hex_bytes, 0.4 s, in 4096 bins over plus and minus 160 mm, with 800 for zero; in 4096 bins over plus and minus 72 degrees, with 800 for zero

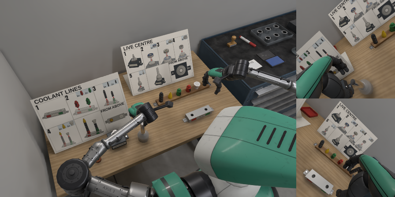R 296 837 742, 0 100 -1, -50 1 86, 58, tips 14 10 124, 24 83 125, 6 83 125, -10 40 66, -21 39 59. L -37 896 598, 0 100 0, 41 0 -91, 42, tips 14 -18 125, 24 -75 125, 7 -75 125, -10 -41 66, -22 -39 59. Base. Camera 1932, -1 78 63, 100 1 0

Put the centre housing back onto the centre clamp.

80080080080080080066080080080080080080080080080080080080080080080080481595F800800800A7E80C7A17F38008388007F98397FA800800800800800800800800800
